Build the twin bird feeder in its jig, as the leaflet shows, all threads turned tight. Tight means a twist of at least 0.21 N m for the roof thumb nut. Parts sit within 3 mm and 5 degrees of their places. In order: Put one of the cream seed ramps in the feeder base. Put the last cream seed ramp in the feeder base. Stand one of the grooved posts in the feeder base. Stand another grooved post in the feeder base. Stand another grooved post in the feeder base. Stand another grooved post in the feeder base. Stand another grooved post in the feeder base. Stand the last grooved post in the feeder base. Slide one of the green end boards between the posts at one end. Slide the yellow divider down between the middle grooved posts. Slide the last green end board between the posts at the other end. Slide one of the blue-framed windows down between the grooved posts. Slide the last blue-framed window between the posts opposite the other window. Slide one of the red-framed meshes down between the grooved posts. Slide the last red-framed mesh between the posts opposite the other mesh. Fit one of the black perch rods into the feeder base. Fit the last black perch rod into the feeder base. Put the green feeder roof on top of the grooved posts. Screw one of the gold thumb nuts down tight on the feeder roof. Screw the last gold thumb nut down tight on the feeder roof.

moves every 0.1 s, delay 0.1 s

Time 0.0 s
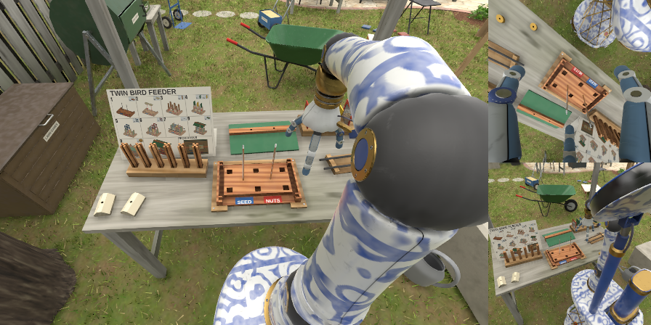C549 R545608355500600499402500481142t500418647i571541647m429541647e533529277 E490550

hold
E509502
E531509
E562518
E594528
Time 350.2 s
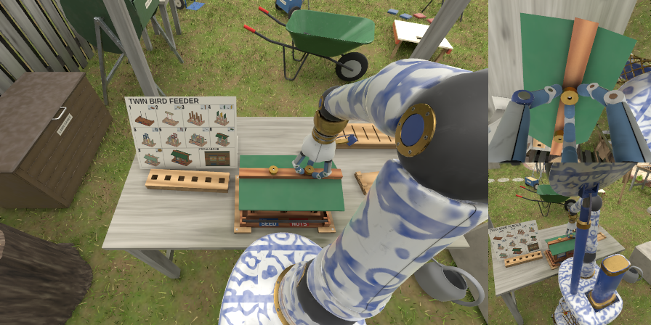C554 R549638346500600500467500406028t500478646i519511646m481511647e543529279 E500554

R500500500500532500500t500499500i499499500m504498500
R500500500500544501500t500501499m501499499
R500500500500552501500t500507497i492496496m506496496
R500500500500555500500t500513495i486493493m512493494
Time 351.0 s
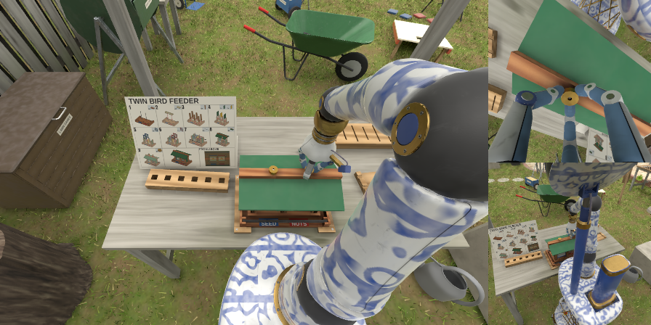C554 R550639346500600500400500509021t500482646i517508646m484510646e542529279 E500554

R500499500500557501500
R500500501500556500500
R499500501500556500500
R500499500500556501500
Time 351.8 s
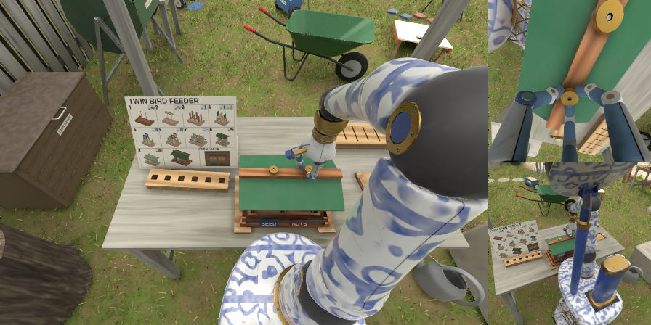C554 R550639346500600499525501597021t500482646i517509646m484509646e541529280 E500554

R500500500501557500500
R500499500500557501500
R500499500500556501500
R500499500500556500500
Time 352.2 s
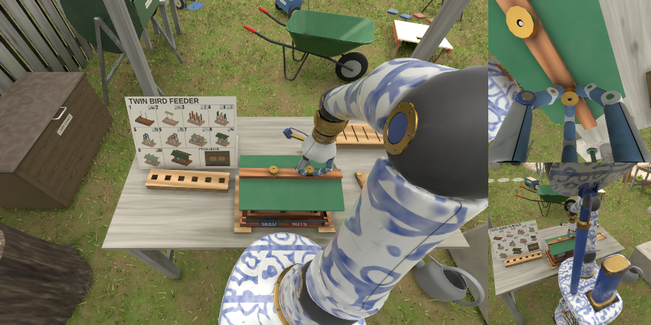C554 R550639346500600500590500544021t500482646i517509646m484509646e541529280 E500554

R500499500500556500500i483494491m515490491
R500499500500556500500
R500499500500556500500
R500499500501556500500
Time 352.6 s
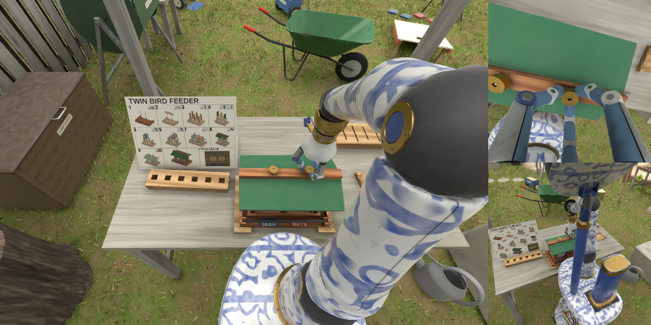C554 R550639346500600500592500460021t500482646i516509646m484509646e540529280 E500554

R500499500501555500500
R500499499500548500500
R500499500500538500500
R499499500500526500500
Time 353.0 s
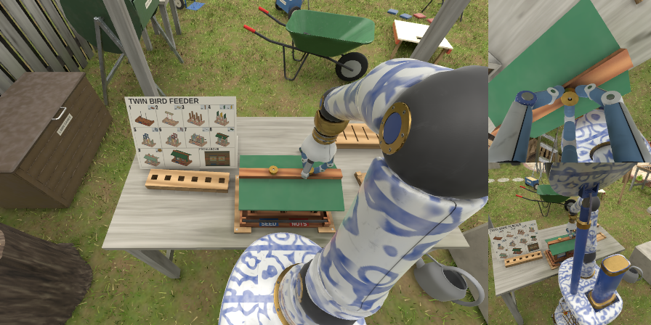C554 R550639346500600500534500406021t500482646i516509646m484509646e540529280 E500554

R499499499500516500500
R499499500500507500500
hold
hold
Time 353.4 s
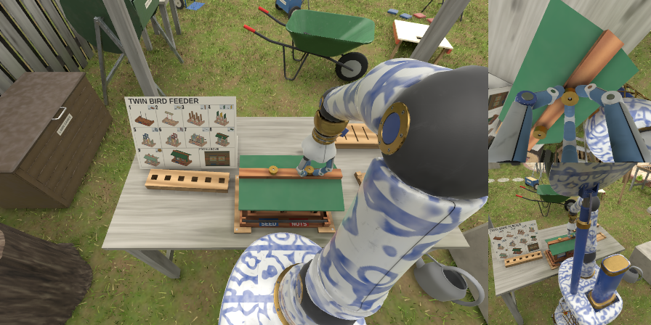C554 R549639346500600500507500400021t500482646i516509646m484509646e540529280 E500554

Rt500506497i491496496m508495496
R500499499500497500500t500499500i499500500m501500500
R500499499500491500500i501500500m499500500
R499499500500483500500t500499500i501501500m499501500
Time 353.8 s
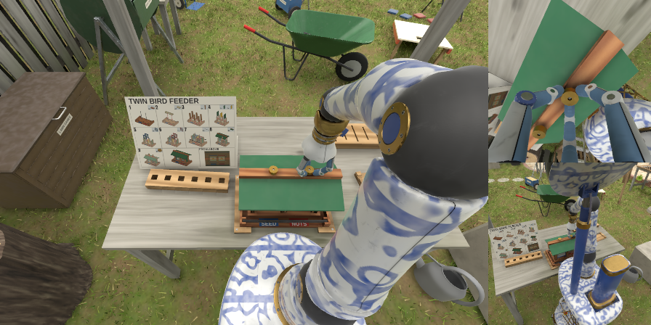C554 R550639346500600500511500401024t500480647i517510647m483510646e540529279 E500554

R499500500500469500500t500499500i502501500m498501500
R500500500500457500500t500498500m498502500
R501500500500451499500t500494500i505503500m495503500
R500500500500448499500i504502500
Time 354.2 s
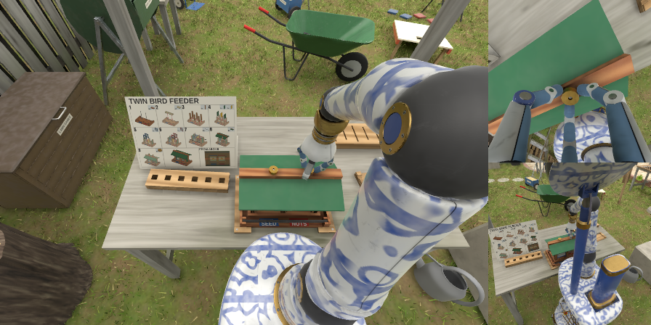C554 R549639346500600500559500419028t500478647i519511647m481511646e540529280 E500554

R500500500500446500500
R500499500500445500500
R500499500500446500500
R500500500500446500500
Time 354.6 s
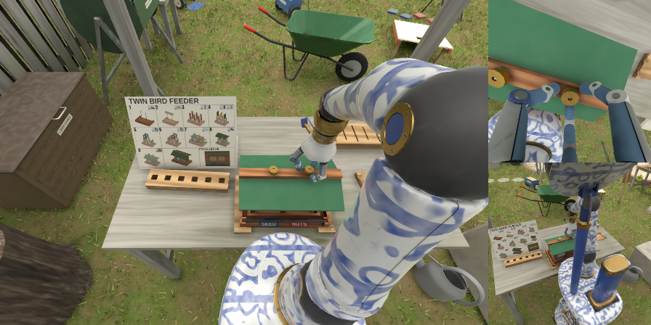C554 R549638346500600500599500489037t500474647i523513647m477513646e540529279 E500554

R500500500500446500500
R500500500500446499500
R500500500500446499500
R500500500500446500500
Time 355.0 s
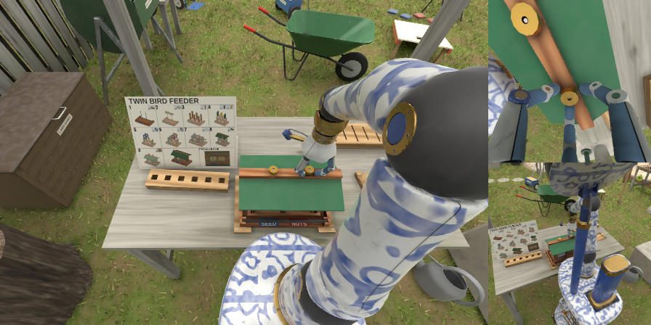C554 R549639346500600500575500566037t500474647i523513647m477513646e541529279 E500554

R501500500499445500500
R500500500500445499500
R500500500500446500500
R500499500500446500500
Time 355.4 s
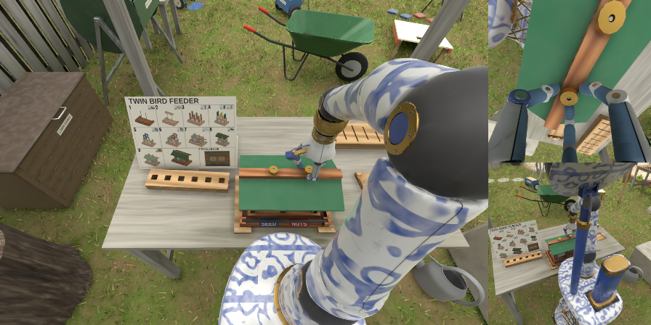C554 R549639346500600500500500600037t500474647i523513647m477513646e541529279 E500554

R500499500500446499500
R500500500500446499500
R500500500500446500500
R500500500500446500500
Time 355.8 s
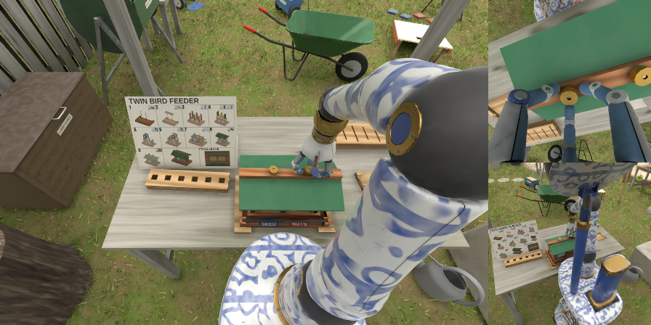C554 R549639346500600500426500568037t500474647i523513647m477513646e542529279 E500554

R500500500500446499500
R500500500500445499500
R500500500500445500500
R500499500500446500500e505500499
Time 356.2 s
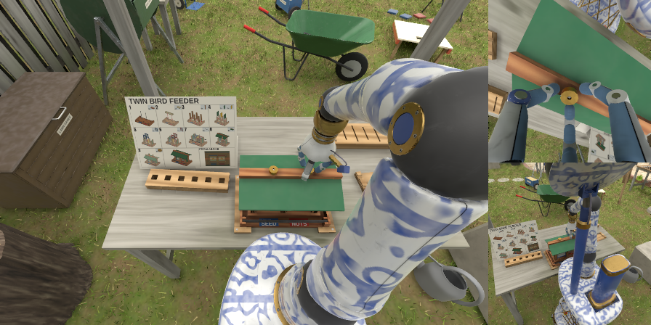C554 R549639346500600500400500490037t500474647i523513647m477513646e542529279 E500554

R500499500500446499500
R501500500500447499500
R500500500500454500500
R500500500500462500500
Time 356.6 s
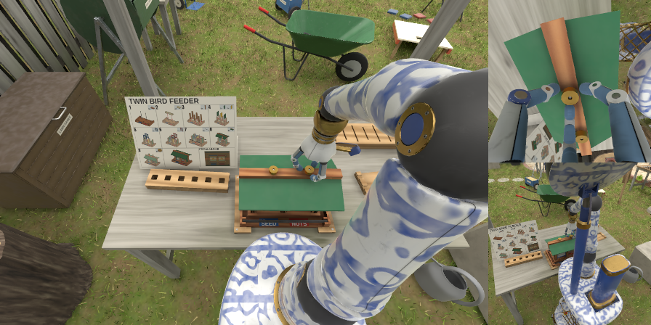C554 R550639346500600500438500421037t500474647i523513647m477513646e543529279 E500554

R500500499500474500500
R500500499500485500500
R500500500500493500500
hold
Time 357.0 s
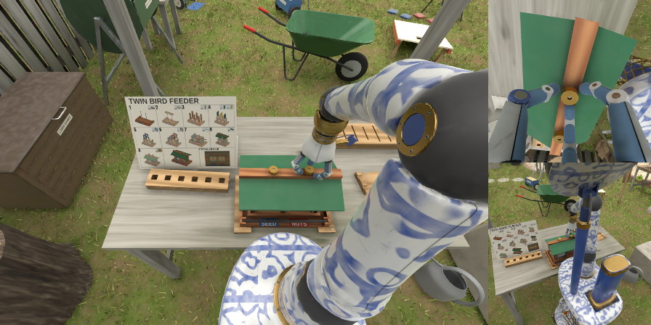C554 R549639346500600500469500405037t500474647i523513647m477513646e543529279 E500554

hold
Rt500503500i497498500m502499500
R500499500500501500500t500505500i495497500m504498500
R500499500500504500500t500505500
R500500500500508500500t500505500i495497500m504498500
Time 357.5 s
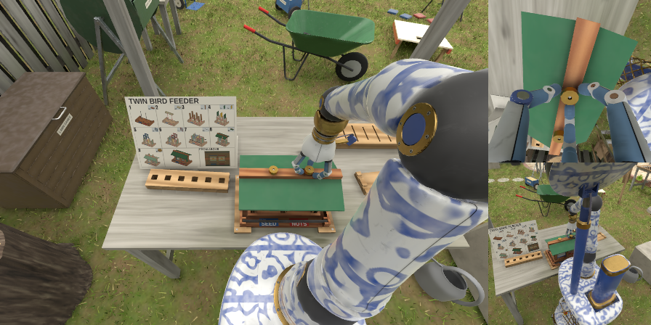C554 R549638346500600500469500405031t500477647i520511647m479512646e544529279 E500554

R500500500500519500500t500505500i495497500m504498500
R500500500500532500500t500505500i495497500m504498500
R500500500500543500500t500500499i499500499m504497500
R500500500500549500500t500503499i496499498m501499499
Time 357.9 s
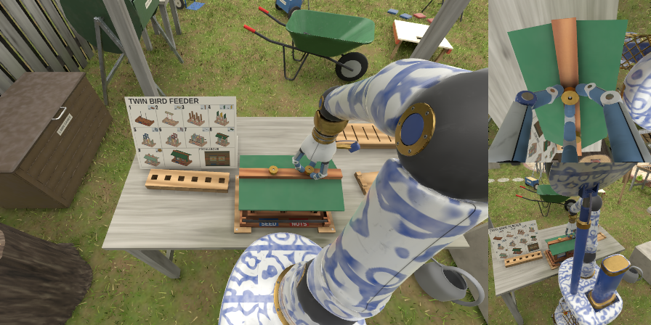C554 R550638346500600500436500423024t500480648i518509648m483510647e543529279 E500554

R500500500500552500500t500509496i488495494m508495496
R500500500500553501500t500515493i481490490m515491491
R499500500500554501500t500518491i476488487m519488488
R499500500500553500500i477489487
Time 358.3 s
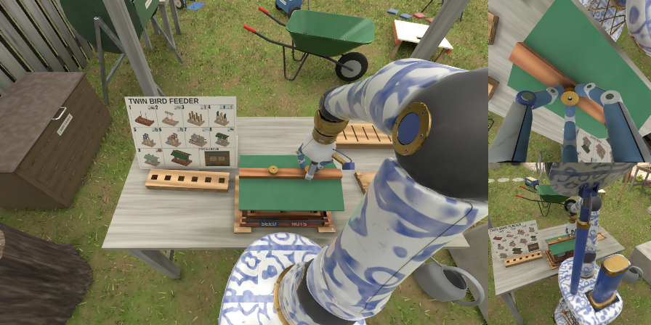C554 R550639346500600500400500493021t500482646i517508647m484510646e543529279 E500554

R499499500500553500500t500517492
R499499501500553500500i478491488
R500499501500553500500
R500499501500553501500
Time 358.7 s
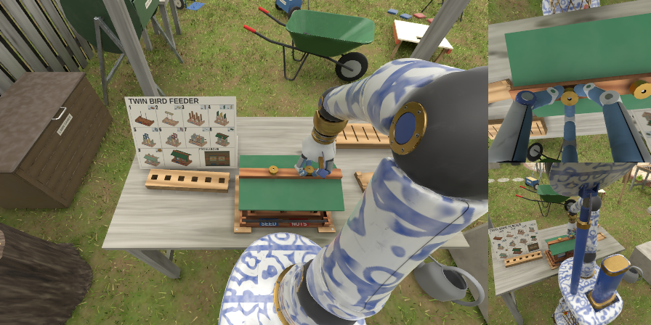C554 R549639345500600499426501568021t500482646i516507646m484509646e542529280 E500554

R500499501501553501500
R500499501501554500500
R500499501500554500500
R500499501500553500500
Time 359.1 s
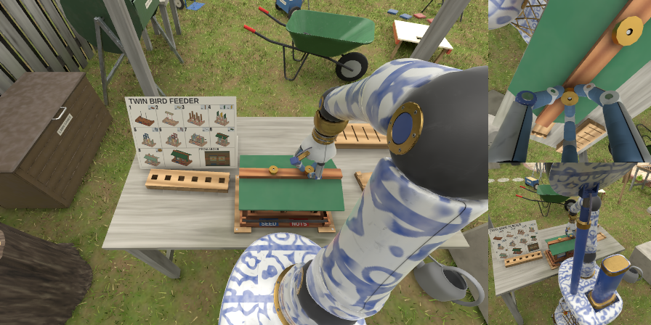C554 R550639346500600500500500600021t500482646i516507647m484510646e542529280 E500554

R500499501500553500500
R500499500501553500500
R500499500501553500500
R500499500500553501500
